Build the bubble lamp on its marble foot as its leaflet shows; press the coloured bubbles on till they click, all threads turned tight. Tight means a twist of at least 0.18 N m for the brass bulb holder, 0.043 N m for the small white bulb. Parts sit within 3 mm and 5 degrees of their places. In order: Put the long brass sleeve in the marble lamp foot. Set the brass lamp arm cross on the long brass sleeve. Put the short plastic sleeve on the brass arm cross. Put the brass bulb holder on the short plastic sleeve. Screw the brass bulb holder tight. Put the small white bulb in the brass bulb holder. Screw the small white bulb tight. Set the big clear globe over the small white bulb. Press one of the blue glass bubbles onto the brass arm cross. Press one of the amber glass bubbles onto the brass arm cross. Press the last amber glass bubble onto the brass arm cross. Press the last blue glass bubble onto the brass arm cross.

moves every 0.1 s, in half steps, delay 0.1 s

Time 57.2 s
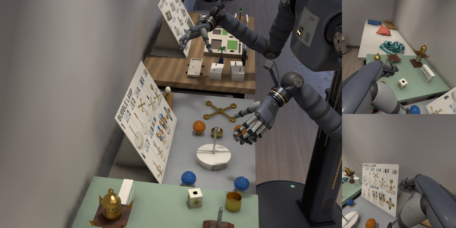C533 R534696688502557418402484487096t515488623i521606624m504606625r487607622l472604602e623716737 L559695546423563506512504599096t515512623i521394624m504394625r487393622l472396602e662717563

hold
R500494500 L500494500
R500482500e500482500 L500482500e500482500
R500466500e501464498 L500466500e502464501
R500454500e500456500 L500454500e498456499
R502448501e495456504 L502448501e491458496
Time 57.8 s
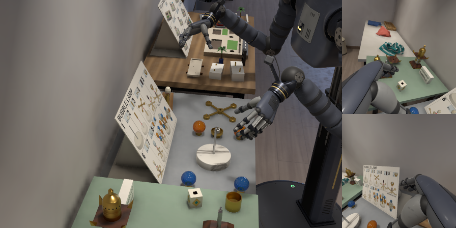C533 R534690688502557418402484487096t515488623i521606624m504606625r487607622l472604602e623713737 L559689546423563506512504599096t515512623i521394624m504394625r487393622l472396602e662713563

R500452500e496458502 L500452500e494460498
R498460499e500460500 L500460500e500460500
R500462500e501460498 L500462500e502460501
R502464501e504460498 L501464498e506460502
R500476500e508464495 L501476498e512462503
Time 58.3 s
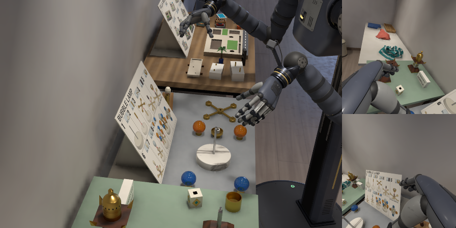C533 R534678689502557418402484487096t515488623i521606624m504606625r487607622l472604602e622701737 L559677547423563506512504599096t515512623i521394624m504394625r487393622l472396602e661702563

hold
R501500498
hold
R500498500
hold
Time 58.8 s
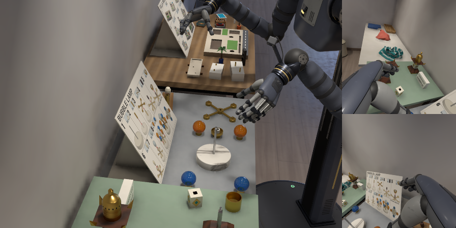C533 R534676688502557418402484487096t515488623i521606624m504606625r487607622l472604602e623697737 L559675546423563506512504599096t515512623i521394624m504394625r487393622l472396602e662697563

B500500502
B497500514
L500498500 B494500532
R502498497 L504498498 B491500547
B490500552
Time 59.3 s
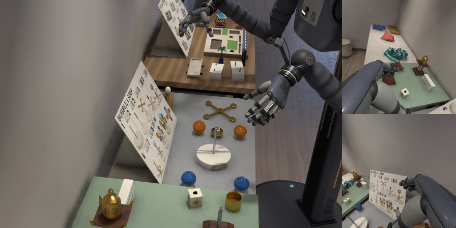C533 R533676681507557418403484481096t515488623i521606624m504606625r487607622l472604602e621697736 L567675541422563501505504600096t515512623i521394624m504394625r487393622l472396602e667697564

R502498497 B491500546
B494500532
hold
R496502507 L492500505
hold
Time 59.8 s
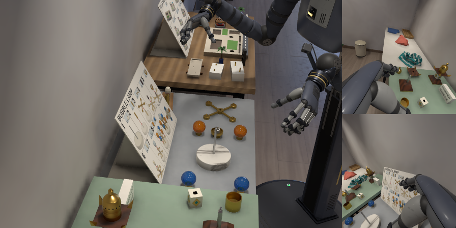C533 R535676666517557420406484469096t515488623i521606624m504606625r487607622l472604602e613697730 L586674531423563492493504600096t515512623i521394624m504394625r487393622l472396602e684697567

hold
hold
hold
hold
hold
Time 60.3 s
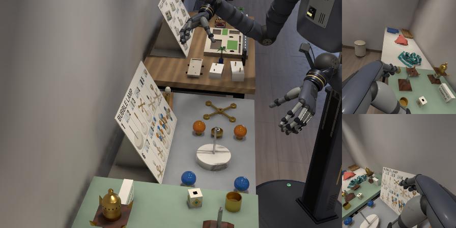C533 R534676667516557419406484470096t515488623i521606624m504606625r487607622l472604602e614696730 L585675531423563492494504600096t515512623i521394624m504394625r487393622l472396602e683697566

hold
Lr500503501
Li501500500m501500500r500525500l501510505
Li502500500m502500500r501555484l504540505
Li502500500r502557458l507562483
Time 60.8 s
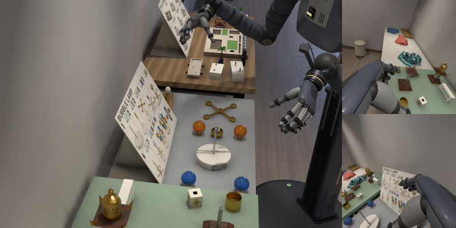C533 R534676667516557419406484470096t515488623i521606624m504606625r487607622l472604602e614696730 L585675532423563492494504600096t515512623i521394624m504394625r487402623l472398604e683697567

Lr502535448l506550456
Lr501511468l503522457
Lr501502489l500501478
Lr501500498l500499494
Lr500500498l501500498
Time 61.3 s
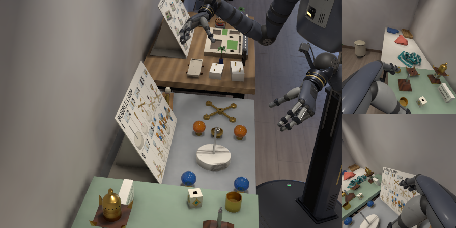C533 R534676667516557419406484469096t515488623i521606624m504606625r487607622l472604602e614696730 L585675531423563492494504600096t515512623i523394624m506394625r490460570l479461563e683697567

Rr500498500 Lr500500496l500500497
Ri501500500m501500500r500475500l501490505 Lr500500498l500500498
Ri502500500m502500500r501445484l504460505 Lr500500498
Ri502500500r502442458l507438483 Ll500500499
Rr502465448l506450456
Rr501489468l503478457
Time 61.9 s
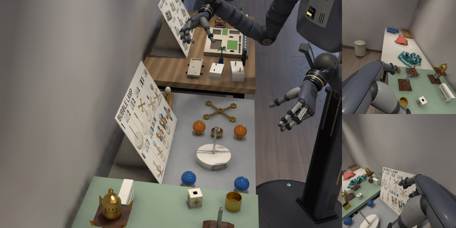C533 R534676667516557419406484469096t515488623i523605624m506606625r489550603l476560605e614696730 L585675531423563492494504600096t515512623i523394624m506394625r490460567l479462560e683697567

Rl500499478
Rr501500498l500501494
R497502501502500501500t500505501i500492501m500495500r500501495l500501496 Lt500495501i500508501m500505500
R492514502508496503500t500512501i500485501m500488500 Lt500488501i500515501m500512500
R482528502516494505500t500513501i500486500m500488500 Lt500488501i501514500m500512500
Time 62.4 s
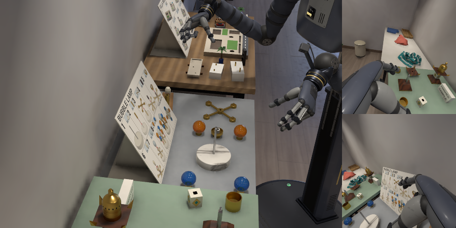C533 R534676667516557420406484469096t515489623i523603625m506605625r490540569l479539562e613696731 L585675531423563492494504600096t515511623i523397625m506395625r490460567l478461560e683697567

R473540504522492510500t500513500i501489500m500488500 Lt500487500i501510500m500512500
R466550504527488513500t500512500i501488500m500488500 Lt500495500i500505500m500505500
R463556505530488512500t500513500i500488500m500488500 Lt500495500m500505500
R463556505532488514500t500512500i500488500m501488500 Lt500495500i500502500m500502500
R465556506532488514500t500511500i500495500m501488500 Lt500484500i500507500m500507500r500500498l501499498
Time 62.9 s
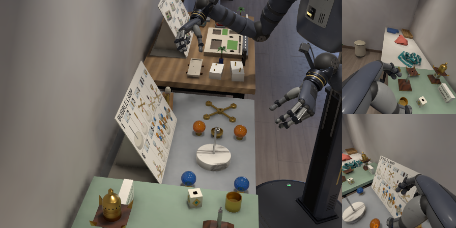C533 R527688668517575436411483457057t515510624i524580625m506584625r490541566l478539560e606693734 L585675532423563492494504600069t515495624i524414625m506410625r490460567l478461560e683697567

R465558506530488512500t500509500i500495500m500493500 Lt500495500i500502500m500503500r500500499l500499500
R466560504532488514500t500502500i500496500m500495500 Lt500504500i500498500m501500500
R465560503532488514500t500503500m500497500 Ll500500501
R465562503532488514500t500504499i500497499m500496499 Lm500499500
R466564504532490514500t501517496i499492498m499492497r500500498l501500498 Li500499500
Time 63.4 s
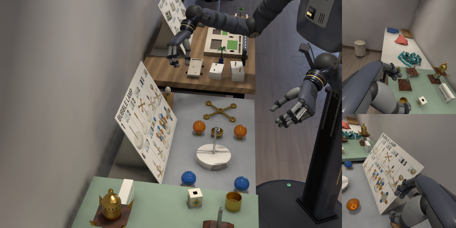C533 R517705670513592463419488442035t515521624i524571625m507572625r490541566l478539560e597689735 L585675532423563492494504600062t515491625i524415625m507414625r490460566l478461559e683697567

R466564504529490514500t500504500i500498500m500498500r501500500l501500500
R466564504529488514500t500496501i500503501m500502501r500500501
R469564504530488512500l500500501
R473560501526490512500
R481550500516494508500
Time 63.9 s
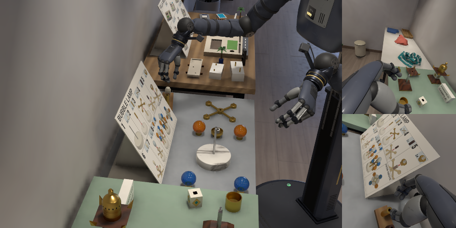C533 R507724673504600492427497431030t515525624i524570625m506570625r490540566l479539560e590687731 L585675532423563492494504600064t515493625i524414625m506414625r490460566l479461560e683697567

R492538502508498503500
R499520502
R500506500501500503500
hold
R501498498500500500500
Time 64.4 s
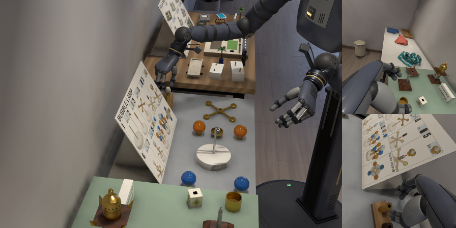C533 R504732673500600500430500429031t515524624i524570625m506570625r490540566l479539560e589688729 L585675532423563492494504600064t515493625i524414625m506414625r490460566l479461560e683697567

hold
R500502500e502504494
R502520501e505506492
R502536501e505508492
R502544501e504508491
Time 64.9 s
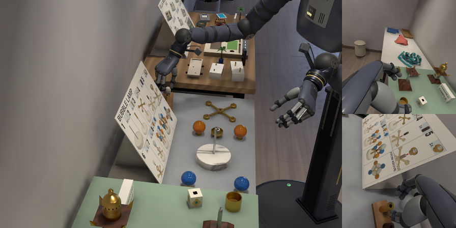C533 R504735673500600500430500429031t515524624i524570625m506570625r490540566l479539560e590689728 L585674531423563492494504600064t515493625i524414625m506414625r490460566l479461560e683697567

R500544500e505506489
R500534500e504504491
R500520500
R502508501
hold
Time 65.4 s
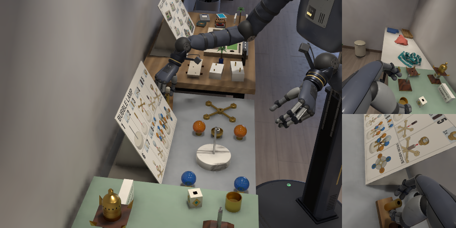C533 R504744673500600500430500429031t515524624i524570625m506570625r490540566l479539560e591690726 L585675531423563492494504600064t515493625i524414625m506414625r490460566l479461560e683697567

hold
Rt500501500i500499500
Rt500505500i500495500m500496500
hold
R500500500t500504500i500495500m500495500
Rt500504500i500495500m500495500
Ri500495500m500495500
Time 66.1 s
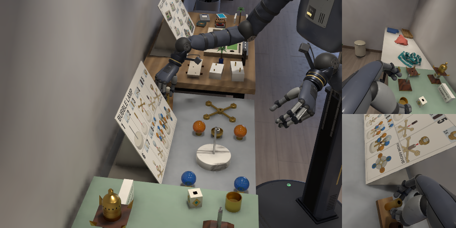C533 R504744673500600500430500429023t515528624i524566625m506566625r490540566l479539560e591690726 L585675531423563492494504600064t515493625i524414625m506414625r490460566l479461560e683697567

Rt500503500i500495500m500495500
Rt499503500i500495500m500495500
Rt499500500i500499500m500499500
Rt501509497i499496498m500497498r500500498l500500499
Rt502517494i499493497m500494496r500500497l500500497
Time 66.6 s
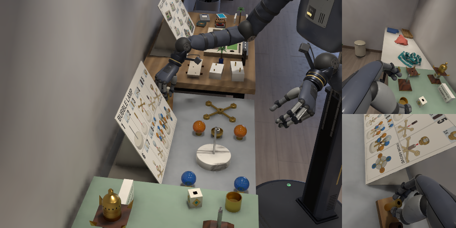C533 R504744673500600500430500429015t515530625i524560626m506560626r490540566l479539560e591690726 L585675531423563492494504600064t515493625i524414625m506414625r490460566l479461560e683697567

Rt502521492i498491496m499491495l501500497
Rt502516495i499492498m499492497r500500497
Rt501512496i499494498m500493497r500500497l501501498
Rl501500498
Rr500500497l500500498
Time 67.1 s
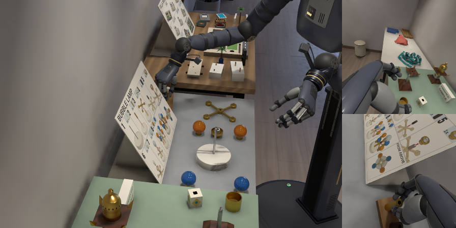C533 R504744673500600500430500429011t516533624i524559625m506560625r490540562l479540556e591690726 L585675531423563492494504600064t515493625i524414625m506414625r490460566l479461560e683697567

Rl500500498
hold
R500484500r500501497l500501498
R500460500
R509440487498498503500
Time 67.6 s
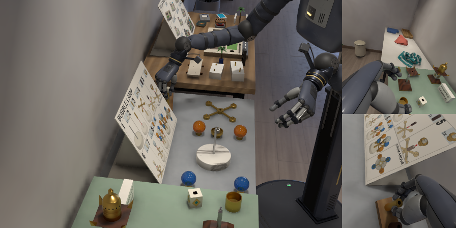C533 R504742673500600500430500429012t515533624i524559625m507560625r490541558l478540553e591690726 L584675531423563492494504600064t515493625i524414625m506414625r490460566l479461560e683697567

R520430465495494508500r500501499l500501499
R534436441490490515500t502515495i498494498l500501499
R543448423489488521500t502517494i498493497m499492496r500501499
R549460415487486523500t502519494i498491497m499490496r500501499
R547462414486486525500
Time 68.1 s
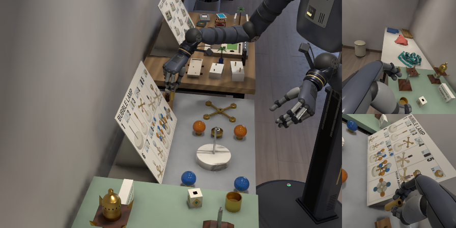C533 R512726659487599492436485424011t515533624i523559625m506560625r490542556l478542551e595692728 L585675532423563492494504600064t515493625i524414625m506414625r490460566l479461560e683697567

R547462414489486521500r499501499
R549464415489486517500e525520466
R547466414491484513500e517518459
R545468412496484509500
R545468410501486503500
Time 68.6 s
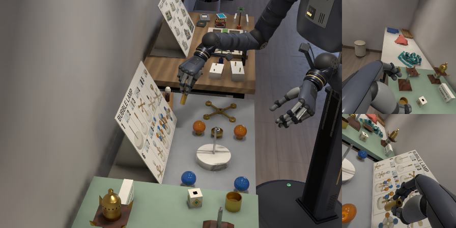C533 R524716635472594480452468418011t516534624i523559625m506560625r489543556l478542551e603697720 L585675532423563492494504600064t515493625i524414625m506414625r490460566l479461560e683697567

R546470408504486498500
R546472408507484493500
R544474407510484488500e443482444
R544476407514486483500e416464453
R543478409516486479500e407450449
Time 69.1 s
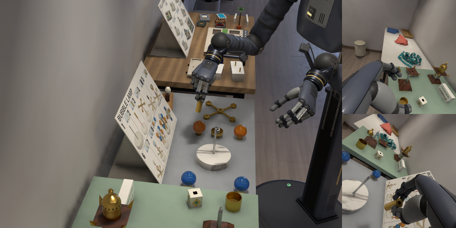C533 R536709612479596482461475411011t516534624i523559625m506560625r489543556l478542551e595697704 L585675531423563492494504600064t515493625i524414625m506414625r490460566l479461560e683697567

R540480409516486479500e410440441
R540480414515486481500e422438432
R531494434513490484500e457458441
R518514462507494490500e489484462
R508518484
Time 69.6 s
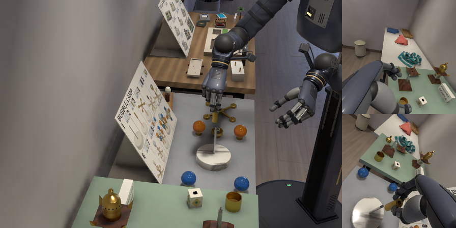C533 R548706588498600496470496405011t516534624i523559625m506560625r489543556l478542551e575683687 L584675531423563492494504600064t515493625i524414625m506414625r490460566l479461560e683697567

R504508498
hold
R499498502500500500500
hold
hold
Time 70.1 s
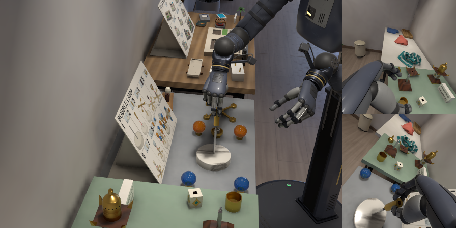C533 R548707587499600496471496404011t516534624i523559625m506560625r489543556l478542551e575683685 L585675532423563492494504600064t515493625i524414625m506414625r490460566l479461560e683697566

hold
R501500503
R502506501502500501500
R503510499503500502500
R501510498503500502500
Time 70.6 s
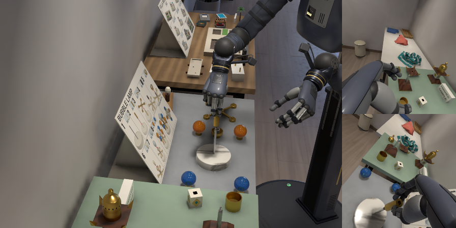C533 R548708587499600497471497404011t516534624i523559625m506560625r489543556l478542551e575683685 L585675532423563492494504600064t515493625i524414625m506414625r490460566l479461560e683697566

R501510498
R500510500
R502510501
R500510500
R500506500
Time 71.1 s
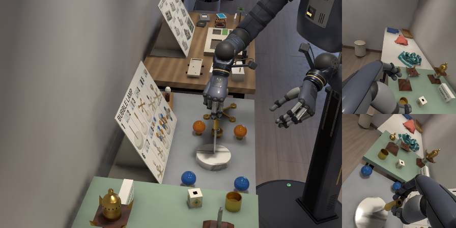C533 R549711587498600498471498404011t516534624i523559625m506560625r489543556l478542551e576683685 L585675531423563492494504600064t515493625i524414625m506414625r490460566l479461560e683697566

hold
hold
R502522501
R499546502
R499560502
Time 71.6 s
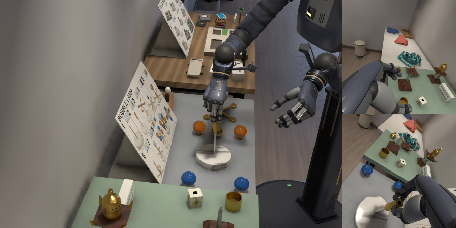C533 R549716587498600498471498404011t516534624i523559625m506560625r489543556l478542551e577684685 L585675531423563492494504600064t515493625i524414625m506414625r490460566l479461560e683697566

R500564500
R500566500
R502566501
R502558501t501518493
R500548500
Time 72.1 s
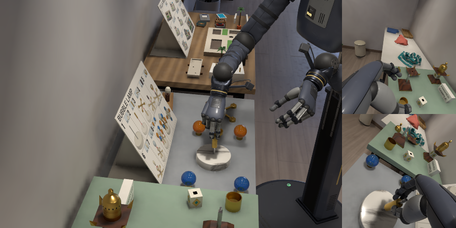C533 R549733587498600499471498404011t516534624i523559625m506560625r489543556l478542551e581687686 L585675531423563492494504600064t515493625i524414625m506414625r490460566l479461560e683697566

R500532500
R500520500
R500508500
hold
hold
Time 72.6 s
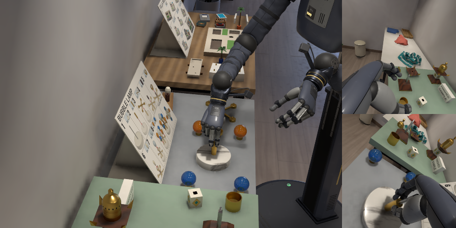C533 R549740587498600498471498404011t516534624i523559625m506560625r489543556l478542551e583689685 L585675531423563492494504600064t515493625i524414625m506414625r490460566l479461560e683697566

Rt500513496i499494498m500492497
Rt500504499i500498499m500497499
Rt500499500i500501500m500501500
Rt500498500i500502500m500502500
Rt500498500i500503500m500503500
Rt500497500i500504500m500504500
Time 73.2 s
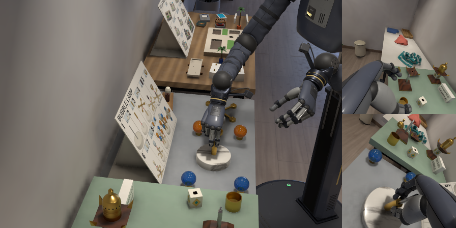C533 R549740587498600498471498404014t516532624i524560625m506562625r489543556l478542551e583689685 L585675531423563492494504600064t515493625i524414625m506414625r490460566l479461560e683697566

Rt500488500i500513500m500511500r500498504l501498502
Rt500487500i500514500m500513500r500499504l501498503
Rt500490500i500511500r500498507l501498506
hold
Rt500498500r500500504
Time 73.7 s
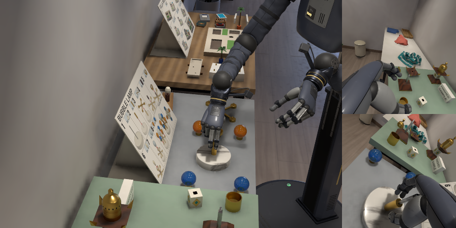C533 R549740587498600498471498404042t515519624i524576625m506576625r490541560l479539555e583689685 L585675531423563492494504600064t515493625i524414625m506414625r490460566l479461560e683697566

Rr500500502l500500502
Rr500500502
Rl500500502
R500496500r500500501
R500476500
R500450500
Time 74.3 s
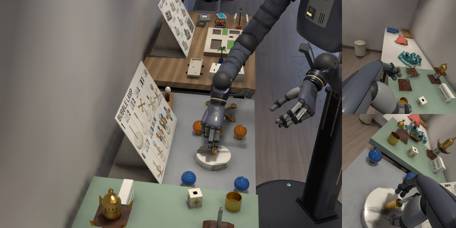C533 R549740587498600498471498404045t515517624i524577625m506577625r490540565l478539560e583689685 L585675531423563492494504600064t515493625i524414625m506414625r490460566l479461560e683697566

R502424501
R503408507499500502500
R507416533496498507500
R512438565490496512500
R517464590485496516500
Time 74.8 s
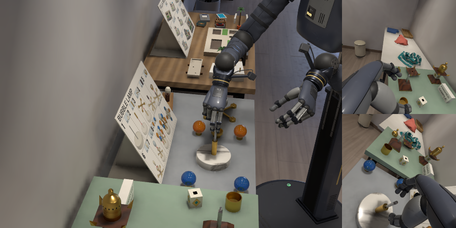C533 R549720589495600496471495404045t515517624i524577625m506577625r490540566l478539560e580687690 L585675531423563492494504600064t515493625i524414625m506414625r490460566l479461560e683697567

R519484606481496518500
R520496611482494520500
R522502610484494518500
R519510606490494512500
R519520603496494507500
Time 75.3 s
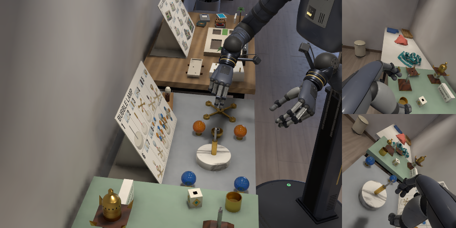C533 R553715617479596480478475406045t515517624i524577625m506577625r490540566l478539560e588689725 L585674532423563492494504600064t515493625i524414625m506414625r490460566l479461560e683697566

R515530601500494500500
R515540598506496494500
R511548593512496489500
R511554589517494485500
R511558586519496482500
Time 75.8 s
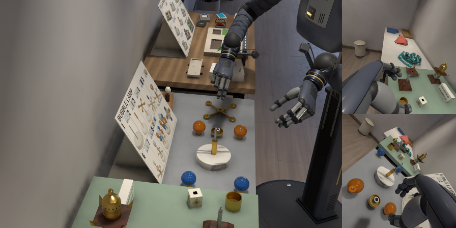C533 R558723644481596481483478404045t515517624i524577625m506577625r490540566l478539560e594676752 L585674532423563492494504600064t515493625i524414625m506414625r490460566l479461560e683697566

R510558583519496482500
R511556579519496482500
R510554573517496485500
R506550549511498490500
R503540521506500494500
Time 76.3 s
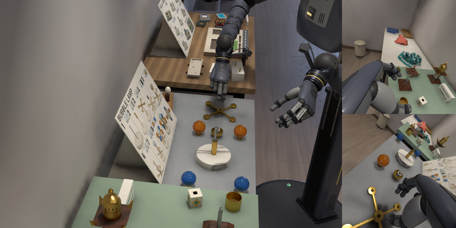C533 R562739667497600498485497401045t515517624i524577625m506577625r490540566l478539560e593664761 L585675532423563492494504600064t515493625i524414625m506414625r490460566l479461560e683697566

R502524504
hold
R500500500
hold
R500502500
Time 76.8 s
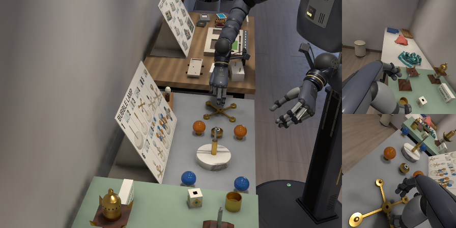C533 R562745670500600500485500401045t515517624i524577625m506577625r490540566l478539560e593665760 L585675531423563492494504600064t515493625i524414625m506414625r490460566l479461560e683697566

R500520500500498500500
R503540499
R501550498
R502550501
R500536500
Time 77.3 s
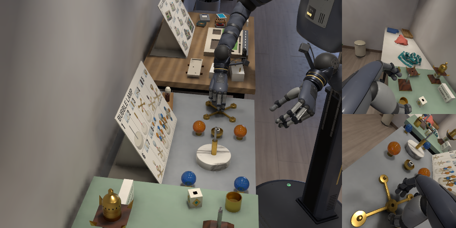C533 R562754670500600500486500401045t515517624i524577625m506577625r490540566l478539560e593668758 L585675531423563492494504600064t515493625i524414625m506414625r490460566l479461560e683697566

R500524500
hold
R500502500
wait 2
Rt500505500i500495500m500495500
hold
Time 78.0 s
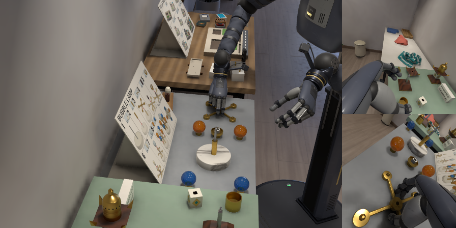C533 R562758670500600500486500401045t515517624i524577625m506577625r490540566l478539560e594671756 L585675531423563492494504600064t515493625i524414625m506414625r490460566l479461560e683697566

Ri500495500m500495500
Rt500503500i500496500m500495500
Rt499503500i500496500m500495500
Rt499503500i500495500m500495500
Rt500504500i500501500m500500499
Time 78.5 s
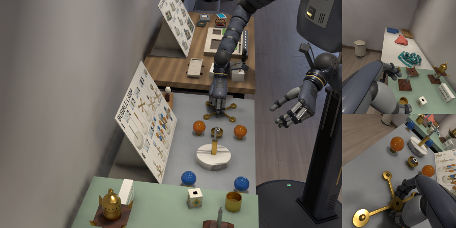C533 R562758670500600500486500401031t515523624i524570625m506569626r490540566l478539560e594671756 L585675531423563492494504600064t515493625i524414625m506414625r490460566l479461560e683697566

Rt500499500i500499500m500499499
Rt501512497i499494498m500493497r500500499l501500499
Rt502525492i498486496m499486495r500500497l501500497
Rt504533488i498483495m499483494
R500500500r500500497l501500497
Rt503532488m499484494r500500497l501501497
